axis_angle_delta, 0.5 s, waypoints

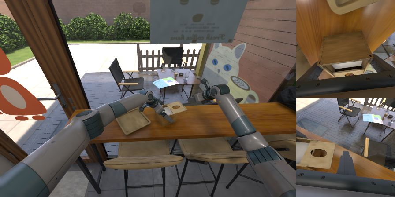R 833 -347 124, 66 24 -71, 34 -94 0, 0. L 780 -175 44, 21 -58 -79, 94 34 0, 128. Camera 146 -8 649, 81 -5 -58, -6 -100 0

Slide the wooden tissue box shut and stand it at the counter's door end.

right position: 0.0 0.2 -0.4; rotation: 0.06 -0.82 0.57 0.4
left position: 0.1 0.0 -0.1; rotation: 0.08 -0.78 0.62 0.1; gripper: 10.6
